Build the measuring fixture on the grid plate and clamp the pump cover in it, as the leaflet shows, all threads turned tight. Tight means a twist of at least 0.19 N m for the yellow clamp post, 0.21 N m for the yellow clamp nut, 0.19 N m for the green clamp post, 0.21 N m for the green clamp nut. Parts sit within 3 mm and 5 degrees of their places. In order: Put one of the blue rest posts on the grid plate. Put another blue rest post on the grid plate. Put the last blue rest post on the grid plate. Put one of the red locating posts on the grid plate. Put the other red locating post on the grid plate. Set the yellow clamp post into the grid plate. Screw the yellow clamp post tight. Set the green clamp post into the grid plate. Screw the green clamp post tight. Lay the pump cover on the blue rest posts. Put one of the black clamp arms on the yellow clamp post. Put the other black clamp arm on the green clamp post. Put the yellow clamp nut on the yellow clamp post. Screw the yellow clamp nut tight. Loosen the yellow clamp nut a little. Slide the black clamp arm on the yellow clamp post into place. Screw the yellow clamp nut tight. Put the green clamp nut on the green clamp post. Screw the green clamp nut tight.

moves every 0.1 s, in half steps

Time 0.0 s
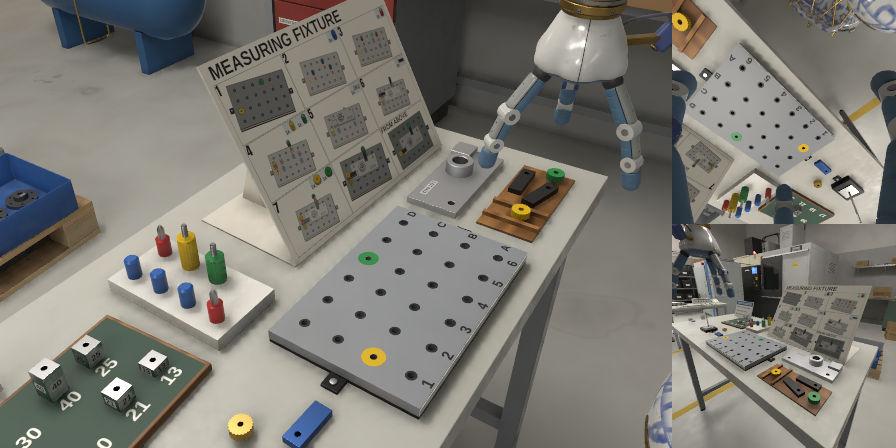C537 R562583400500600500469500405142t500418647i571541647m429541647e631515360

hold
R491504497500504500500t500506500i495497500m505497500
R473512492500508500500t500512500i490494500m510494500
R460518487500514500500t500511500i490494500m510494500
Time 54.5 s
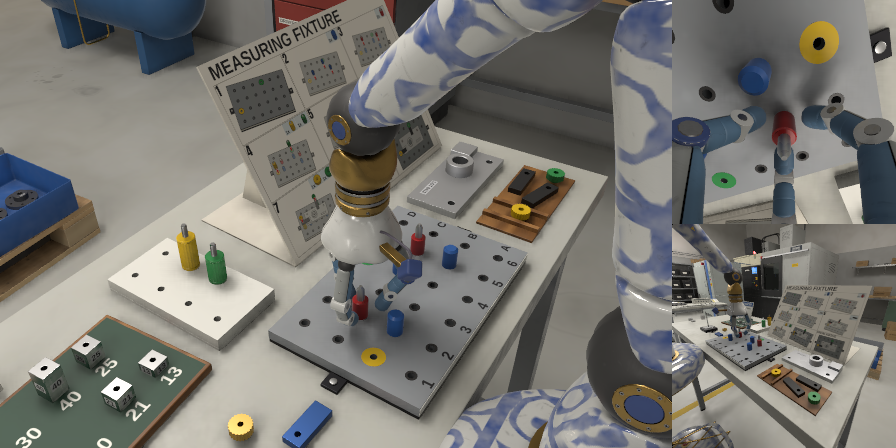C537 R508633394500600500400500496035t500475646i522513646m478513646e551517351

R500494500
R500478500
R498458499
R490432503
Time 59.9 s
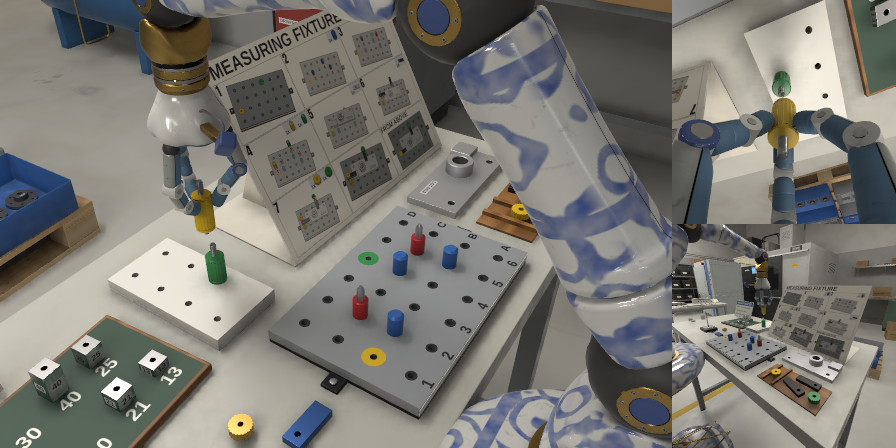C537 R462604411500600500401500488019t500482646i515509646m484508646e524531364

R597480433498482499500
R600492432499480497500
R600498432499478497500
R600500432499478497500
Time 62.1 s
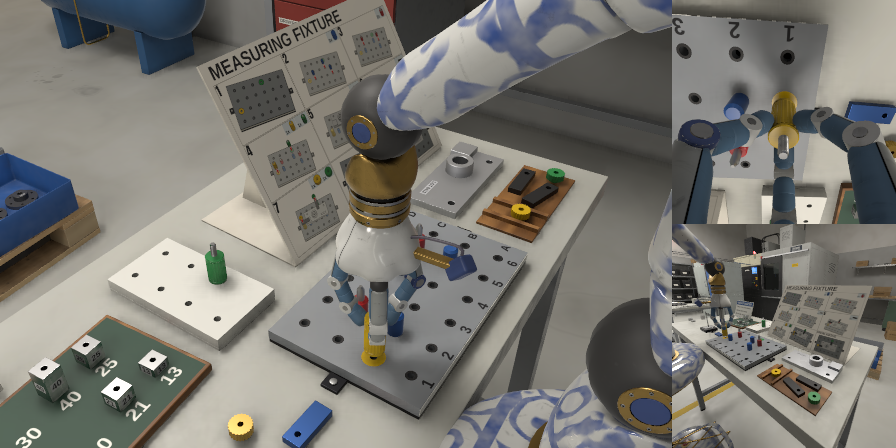C537 R512624377500600500413500451019t500482646i515508646m485509646e566515340

R500508500
R500508500
R500506500
Ri485491492
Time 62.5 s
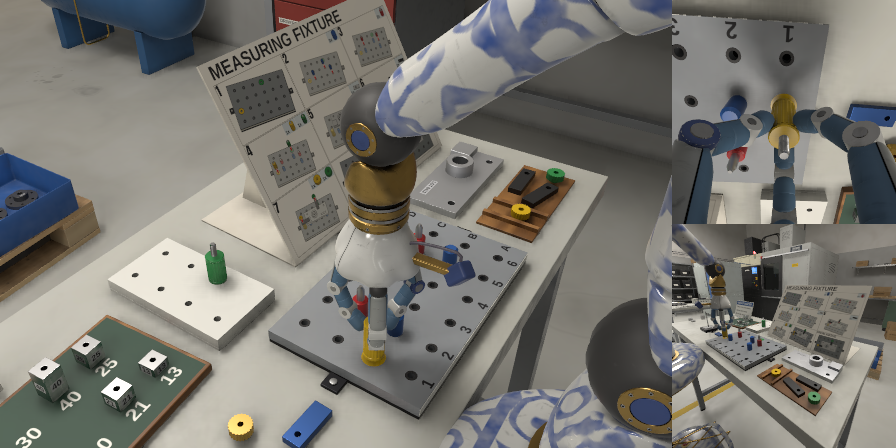C537 R512626376500600500413500451019t500482646i515508646m485509646e565515340

R502502501
hold
R500500500
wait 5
R502500501500522500500
R502500501500548500500t500517491i478488486m522488486
R502500501500576500500t500519490i476486484m524486484
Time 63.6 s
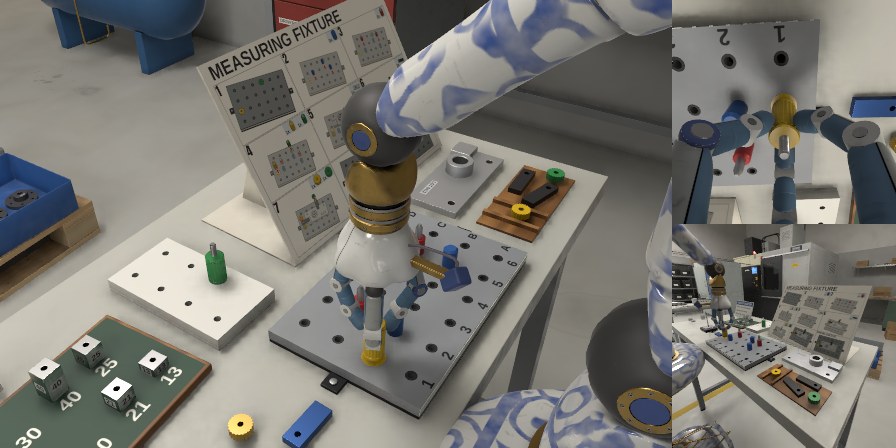C537 R512626376500600500406500466019t500483645i515508646m485509646e565515340

R500500500500596500500i476486483
R500500500500606500500i475486483m524485484
R500500500500606500500
R500500500500608500500
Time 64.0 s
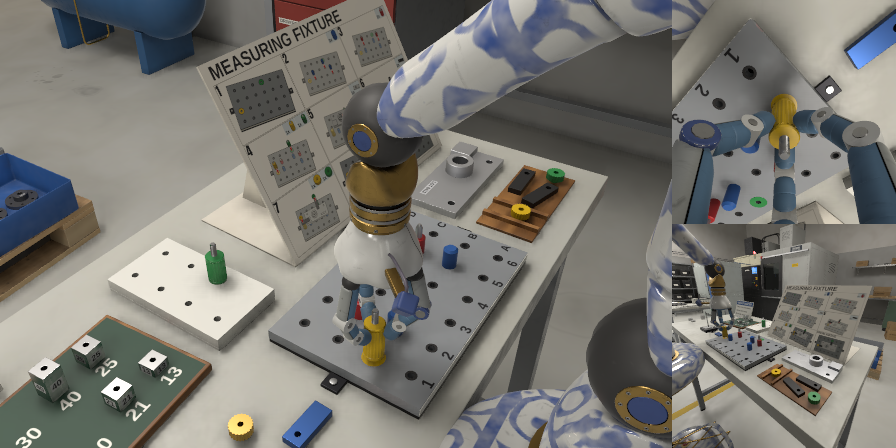C537 R512626376500600500404500529018t500483645i515508646m485509646e565515340

R500500500500606500500
R500500500498606499500
R502500501498608499500
R502500501501608498500
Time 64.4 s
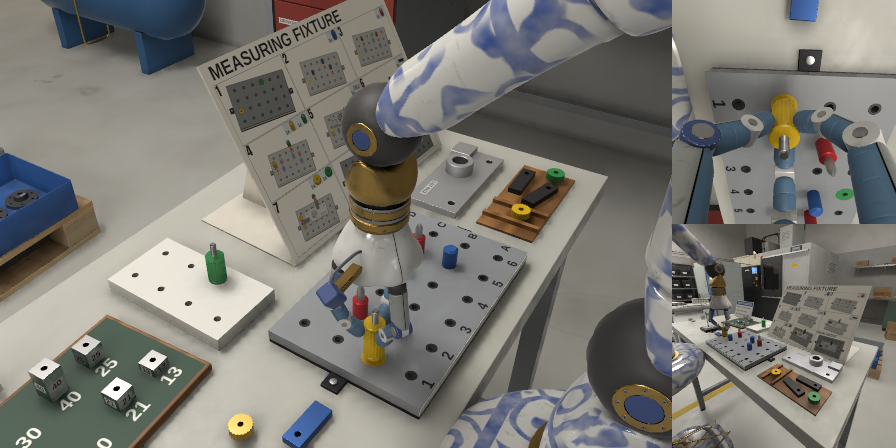C537 R512626376500600500462500593018t500483645i515508646m486509646e564515340

R500500500501606498500
R500500500500608500500
R502500501500608500500
R502500501500606500500
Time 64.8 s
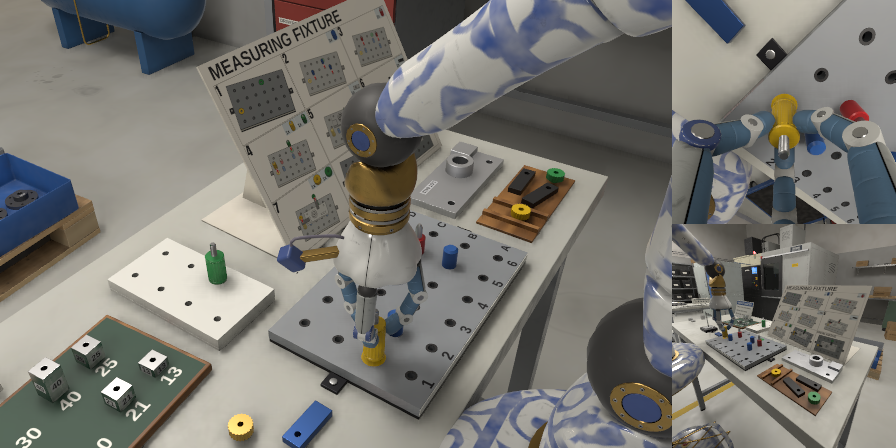C537 R512626376500600500530500595018t500483645i515508646m485509646e564515340

R500500500500606500500
R500500500500608500500
R500500500501608498500
R500500500501608498500
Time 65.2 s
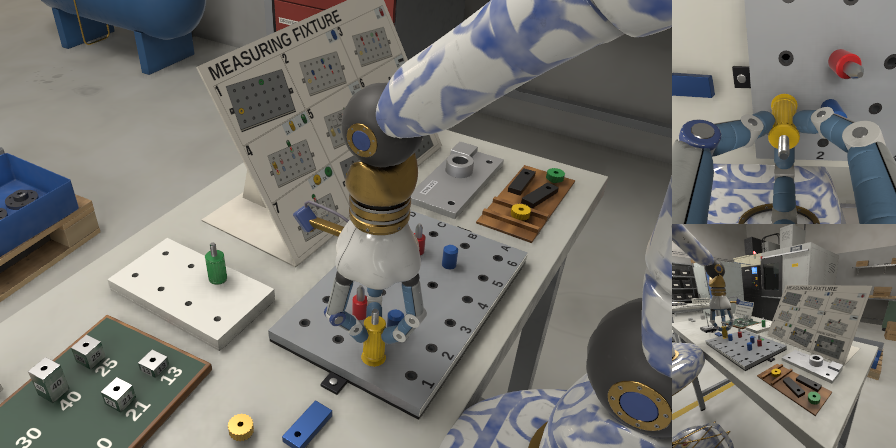C537 R512626376500600500593500538018t500483645i515508646m485509646e564515340

R500500500500608500500
R502500501500606500500
R500500500500600500500
R500498500500570500500e495500490
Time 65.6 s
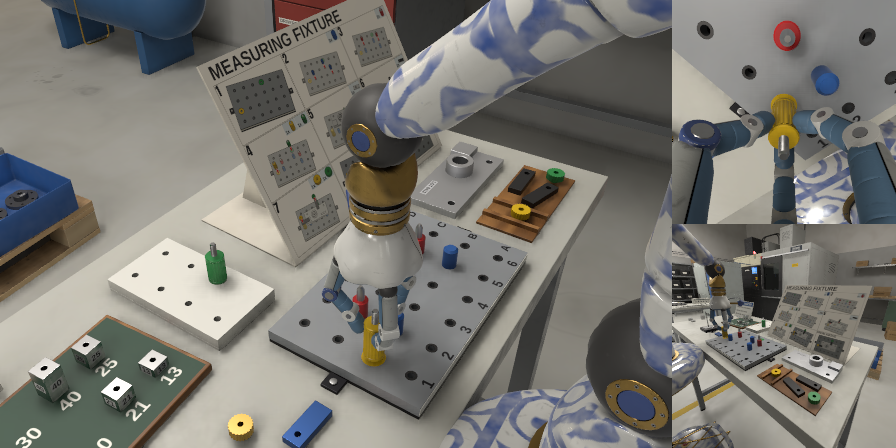C537 R512626377500600500593500463018t500483645i515508646m485509646e564515339

R500498500499538502500e488500481
R498496499499520502500e486500476
R498496499497516501500e483502472
R498496499497516501500e481504472
